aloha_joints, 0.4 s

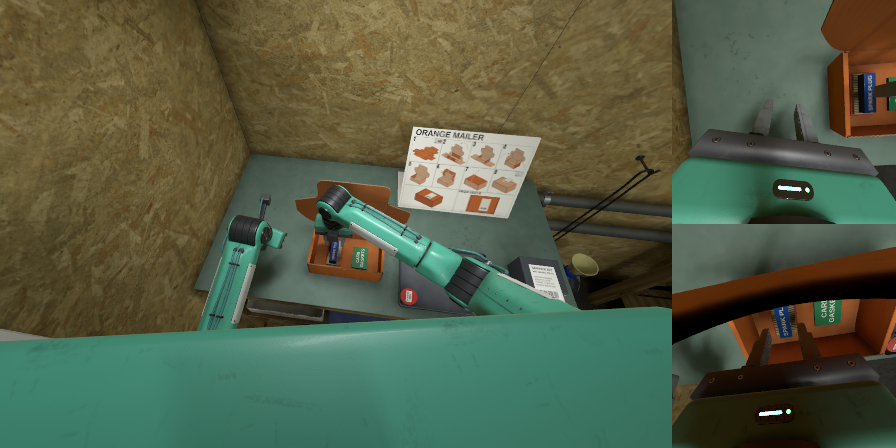R joints 33 11 -57 82 33 -93 63, 531 -20 99, 0 -1 -100, -19 -98 1, 39. L joints 1 5 -14 106 3 -78 -10, 545 167 135, 46 -9 -88, -40 -91 -12, 31. Torso joints 924. Base. Head -3 58. Camera 125 -3 851, 53 -3 -85, -5 -100 0
[0.019, 0.092, -0.248, 1.858, 0.057, -1.359, -0.171, 0.28, 0.577, 0.186, -1.002, 1.432, 0.571, -1.621, 1.108, 0.36, 0.924, 0.000, 0.000, 0.000, -0.051, 1.005]

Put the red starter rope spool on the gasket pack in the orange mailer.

[0.019, 0.092, -0.247, 1.860, 0.057, -1.360, -0.171, 0.28, 0.469, 0.395, -0.955, 1.737, 0.605, -1.693, 1.135, 0.27, 0.924, 0.000, 0.000, 0.000, -0.049, 1.005]
